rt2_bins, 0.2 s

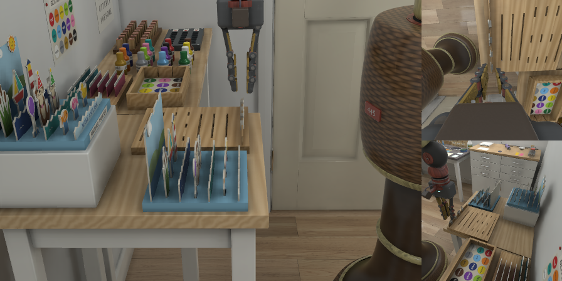R 476 -75 884, -1 0 -100, 95 -31 -1, 19. Camera 808 943 1261, -22 -87 -43, -96 26 -4

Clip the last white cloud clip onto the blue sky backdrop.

0 128 128 115 128 128 128 218
